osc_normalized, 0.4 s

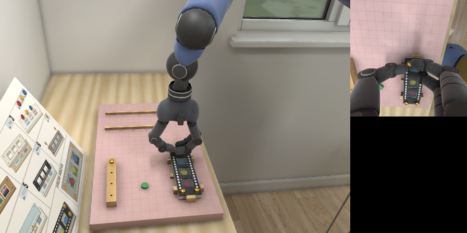R 720 -67 923, 1 0 -100, -97 -24 -1, 1, tips 0 -14 159, 15 13 161, -15 7 158. Camera 691 642 1502, 4 -84 -55, -99 -9 6

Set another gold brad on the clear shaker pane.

[0.006, 0.000, -0.040, 0.000, 0.000, 0.000, 1.00, 0.000, 0.000, 0.000, 0.000, 0.000, 0.000, 0.000, 0.000, 0.000]
